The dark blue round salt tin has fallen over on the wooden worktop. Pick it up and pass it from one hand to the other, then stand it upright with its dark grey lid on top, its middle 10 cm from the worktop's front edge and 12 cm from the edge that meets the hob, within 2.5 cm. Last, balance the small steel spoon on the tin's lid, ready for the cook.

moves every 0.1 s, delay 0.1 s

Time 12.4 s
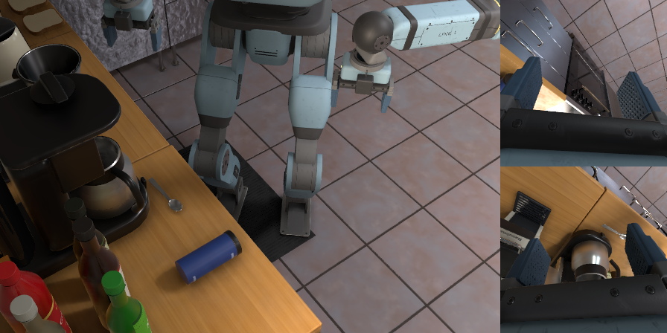C549 R431693510500600500599500484094e345659559 L555702472500600500599500485094e647666510

hold
R501500497 L498500499499500501500
R504501493499501500500 L496500499497500502500
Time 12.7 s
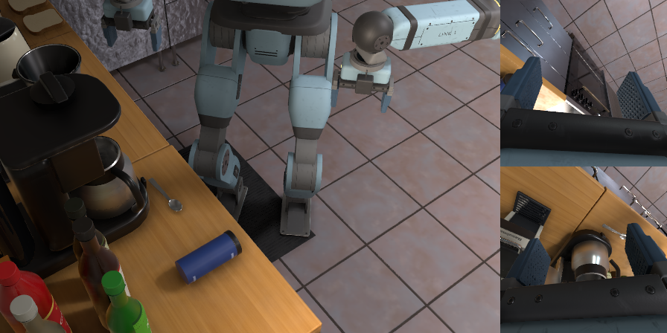C549 R432693510500600500599500484094e345659559 L555702472499600499599501485094e647666510

R509503485498503500500 L492500498494500503500
R514504475498505500500 L487499496491500505500
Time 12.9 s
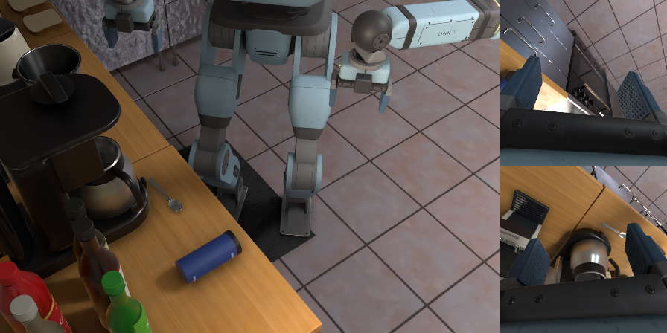C549 R434693507500600498598500482094e347660556 L553702472497600495599502485094e647666510

R518505465497507500500 L481499494487501507500
R522506458495508500500 L478499493485501508500
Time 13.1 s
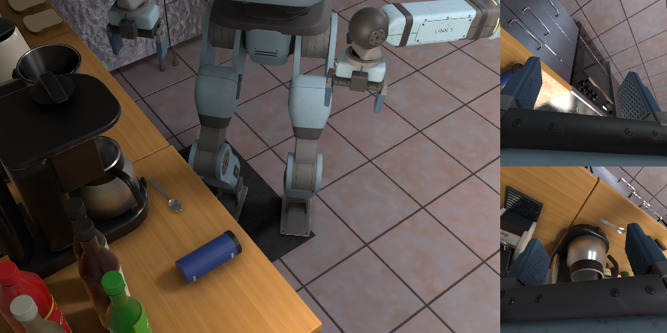C549 R437695499500600497597499477094e351660550 L549702470492599485599505484094e647667510

R524506455495509500500 L477498494484501509500
R524506455495509500500 L477498494484501509500
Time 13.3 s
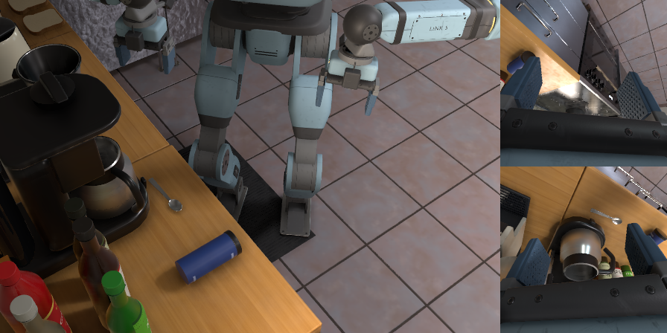C549 R443696489500600493596498470094e357661542 L544702469486595474598509482094e646668510

R524506455494509501500e528498469 L477498494483500509500
R524506454494509501478 L476497494483500509500
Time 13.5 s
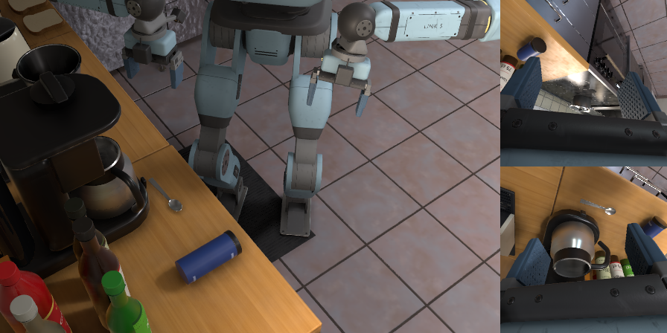C549 R448698479498599490593498464094e363661535 L539701467480590461597513480094e645670509

R524505454495509500500 L477497495484501509500
R524506454495508500500 L477497495484501509500e493508496
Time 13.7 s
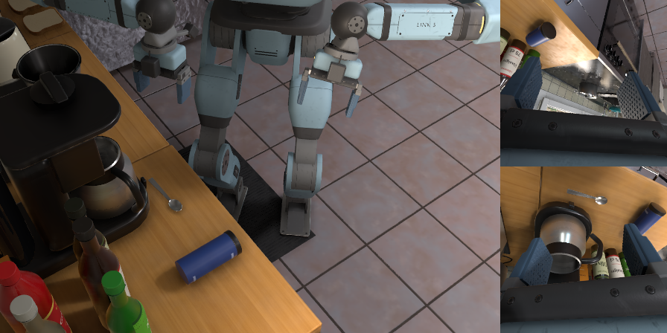C549 R454699469497599486591497458072e371661529 L534700466474583451596517478094e644672508

R524506454494508500500 L477497494483501509500e494509496
R524506455494509500500 L477497495483501509500e493513496
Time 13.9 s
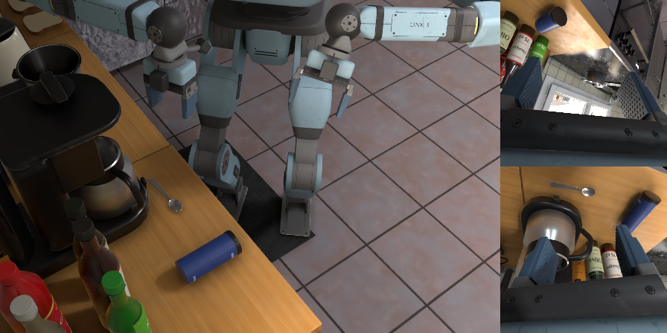C549 R459700459496598483588495452072e379661523 L529700464468574441595520475094e642674507

R524506455494509500500 L477496495484501509500e489514495
R524506454494509500500 L477496495484501509500e489516495
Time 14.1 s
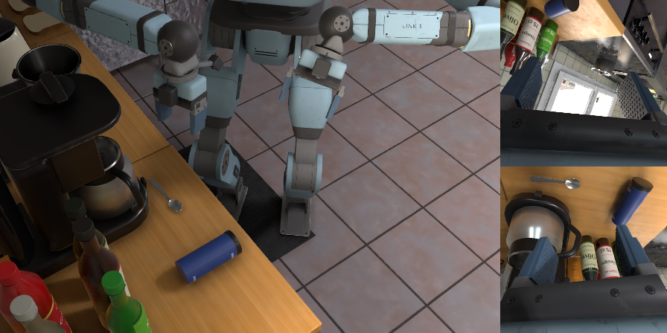C549 R465702449495598479584493446072e387662518 L523699463463564432593523472094e639677505

R522508455495509500500 L477496495483500509500e488519495
R519510457495509500500 L477497495483500509500e487519495
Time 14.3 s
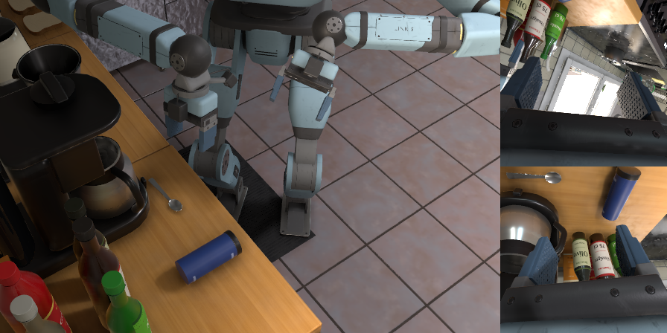C549 R470703439493597477580491441072e396662514 L518698462459552425591525468094e636681504

R514517460494509500500 L478496495483501509500e486521497
R507525465494509501500 L478495496484501509500e485524498
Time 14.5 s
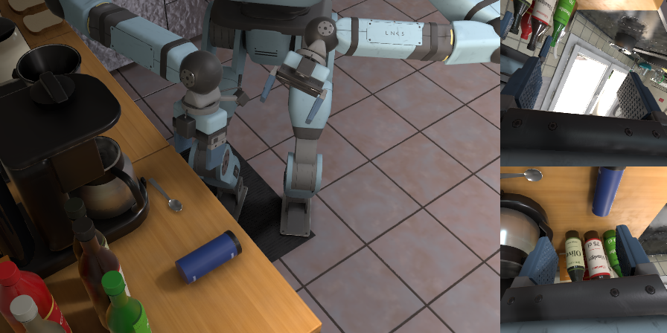C549 R474707430491596474576489436072e404664511 L513697461456539419589527464094e633685503

R500533469494509501500 L478496496484501509500e484524498
R494539472494508500500 L477496496483501509500e483524498
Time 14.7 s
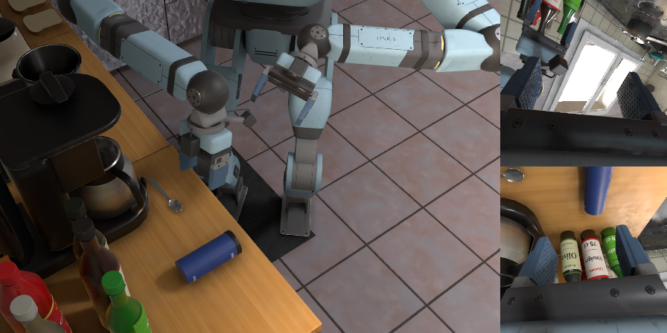C549 R474714424489595471571487431072e410667509 L508696460453526415587528460094e630691503

R492544474494508500500 L477496497483501509500e481525499
R491544475495509500500 L478495497483501509500e481524500
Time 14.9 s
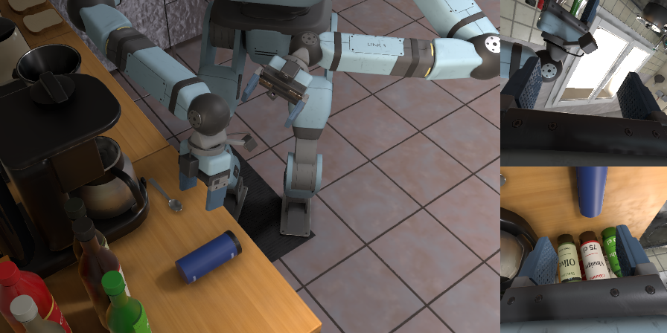C549 R473723418487594468567484427072e414672509 L503695459451511413585529456094e626696502

R492541478495508500500 L480496497484500509500e481522500
R492535481495507500500 L483497497487500508500e482520501
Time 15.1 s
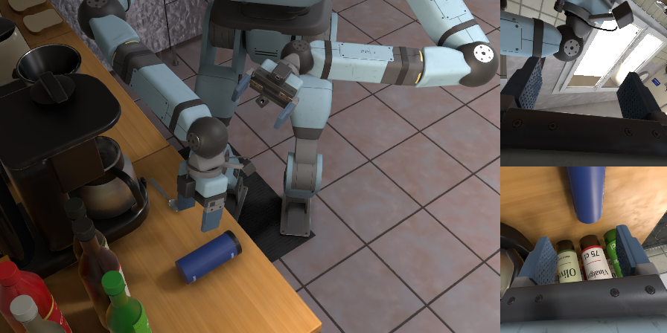C549 R471733413485593466562482424072e419677508 L499694458451497413583529452094e621701502

R493526486496505500500 L487497499490501505500
R496516491498503500500 L492498500493500503500
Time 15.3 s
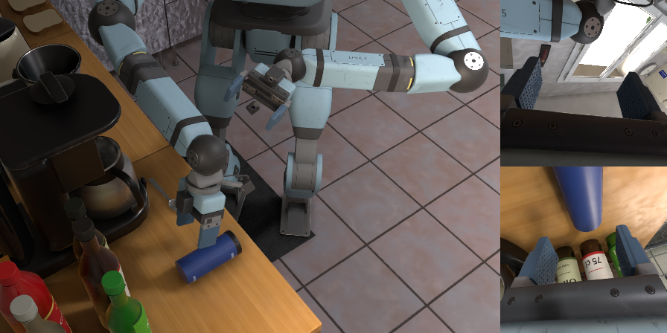C549 R469739409483592464559480422072e423680508 L495694458451488414582528450094e618704502

R498508495499502500500 L496498500496500502500
hold
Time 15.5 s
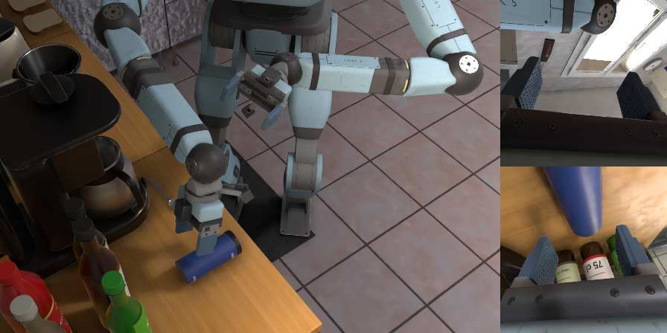C549 R469741408483592464557479421072e425681508 L494693458451485414581528449094e617706502

hold
R500500500
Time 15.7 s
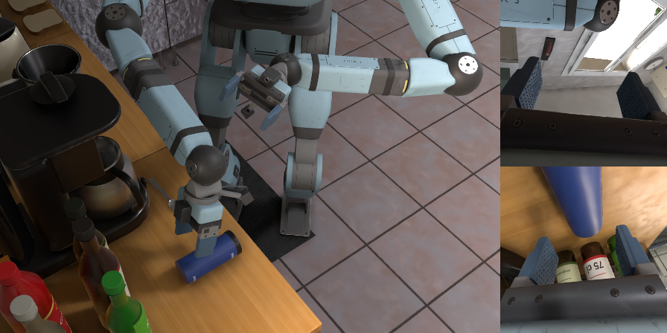C549 R469741408483591463557479421072e425681508 L494693458451485414581528449094e617706502

hold
R501504499
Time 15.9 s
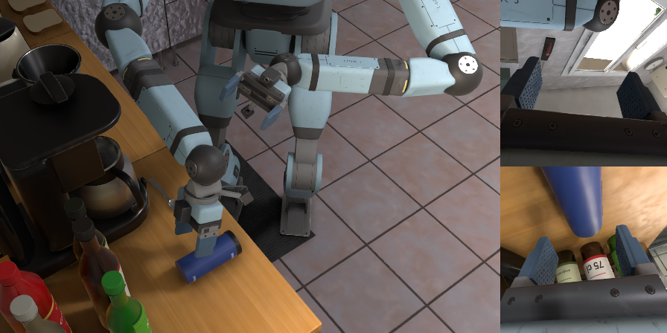C549 R469741408483591463557479421072e425681508 L494693458451485414581528449094e617706502

R501510497
R501519495
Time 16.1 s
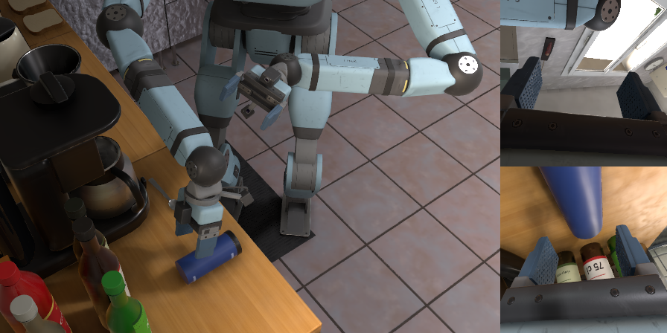C549 R469743407483591463557479421072e426682508 L494693458451485414581528449094e617706502

R501527493500499500500
R501529493
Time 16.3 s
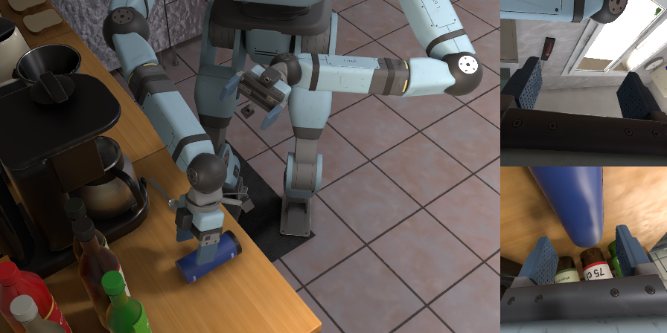C549 R469749406483592463558479421072e431685509 L494693458451485414581528449094e617706502

R501525494
R501519496
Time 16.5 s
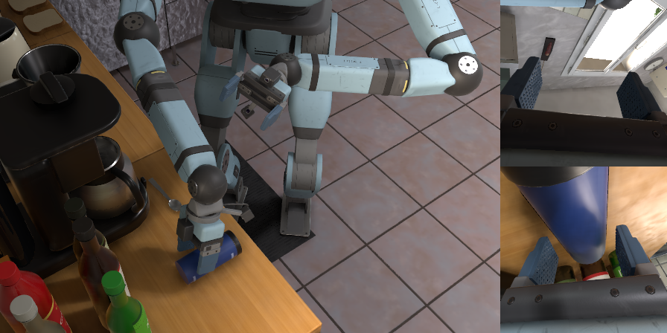C549 R470755404483592463558479421072e437688509 L494693457451485414581528449094e617706502

R500511497
R499506498
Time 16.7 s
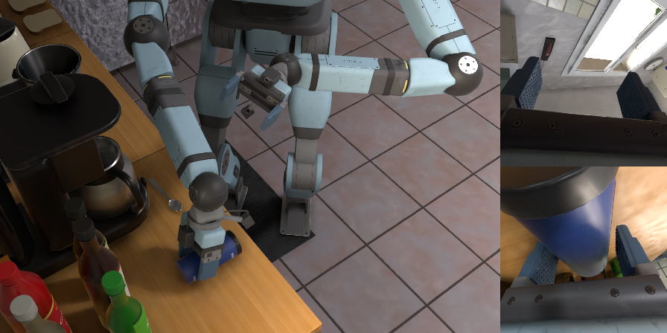C549 R470758404483591463558479421072e440689510 L494693458451485414581528449094e617706502

L499500500
hold
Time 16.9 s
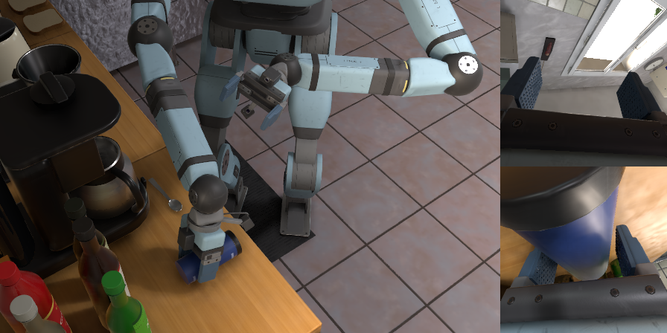C549 R470758403483591463558479421072e441690510 L494693458451485414581528449094e617706502

R500500500500500500460
R500500500500500500460
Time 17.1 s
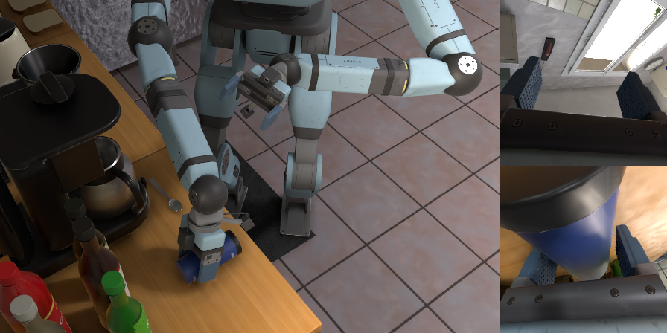C549 R470758403483591463558479421072e441690510 L494693458451485414581528449094e617706502

R500500500500500500460
R500500500500500500460
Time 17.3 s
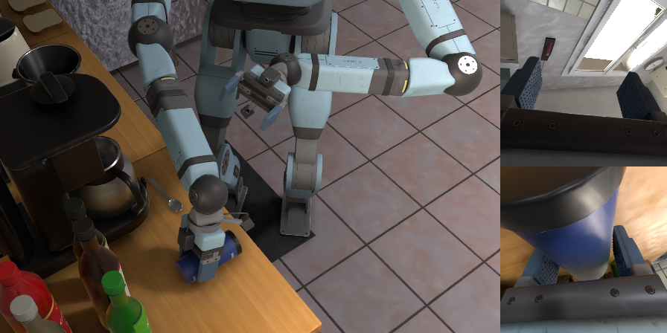C549 R470758403483591463558479421055e441690510 L494693458451485414581528449094e617706502

R500500500500500500490
R500500500500500500490
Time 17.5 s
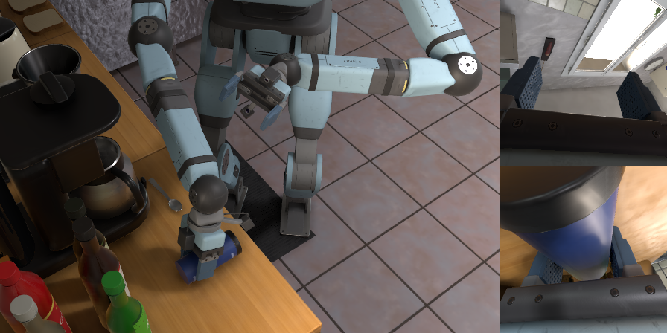C549 R470758403483591463558479421055e441690510 L494693458451485414581528449094e617706502

R500500500500500501490
hold
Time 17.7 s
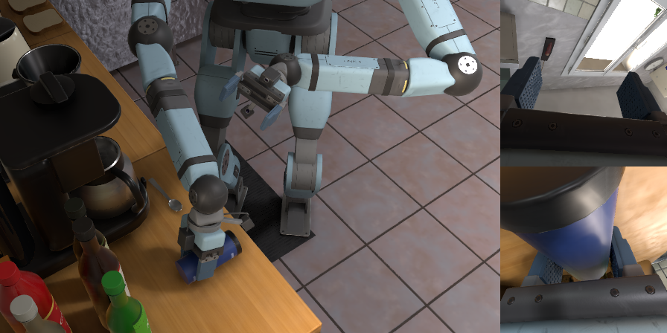C549 R470758403483591463558479421055e441690510 L494693458451485414581528449094e617706502

hold
hold
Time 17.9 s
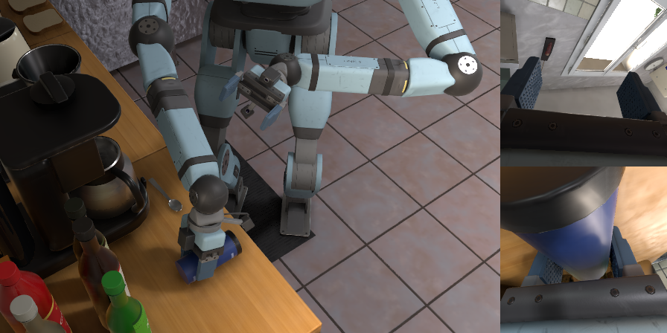C549 R470758403483591463558479421055e441690510 L494693458451485414581528449094e617706502

hold
R500495501500500500500
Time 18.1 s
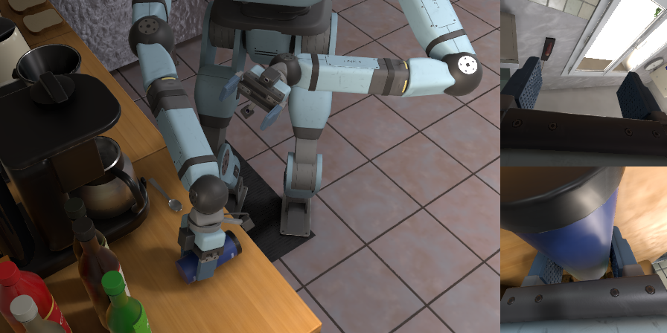C549 R470758404483591463558479421055e441690510 L494693458451485414581528449094e617706502

R500488502501499500500
R500478504503499499500 L500500500
